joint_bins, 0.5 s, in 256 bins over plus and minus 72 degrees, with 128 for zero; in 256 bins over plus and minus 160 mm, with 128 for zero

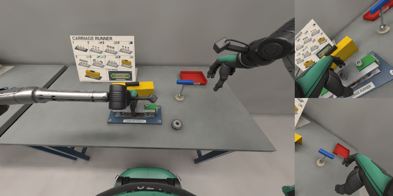R joints 41 56 -15 129 49 -102 46, 464 -267 1020, 0 0 -100, 99 -15 0, 66, tips 15 6 125, 24 87 126, 7 88 125, -10 41 66, -21 39 59. L joints 88 47 -98 130 38 -81 91, 428 76 878, 0 -1 -100, -100 -1 0, 74, tips 15 -2 125, 24 -91 126, 6 -91 125, -10 -40 66, -21 -39 60. Torso joints 240. Base. Camera 139 2 1287, 65 2 -76, 2 -100 0

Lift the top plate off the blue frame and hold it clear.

128 128 128 128 128 128 128 176 128 128 128 128 128 128 128 128 128 128 128 128 128 128 128 128 128 128 128 128 128 128 176 128 125 128 128 131 128 128 132 128 128 128 128 128 128 128 128 128 128 128
